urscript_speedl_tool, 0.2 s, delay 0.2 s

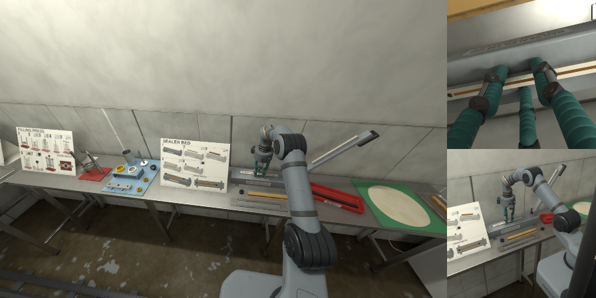R 220 700 625, 0 100 0, -92 0 -38, 36. Camera 776, 0 63 78, 100 0 0

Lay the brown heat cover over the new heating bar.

speedl(in_tool([0.008, 0.000, -0.055, 0.00, 0.00, 0.00]), a=5)
rq_move(155)
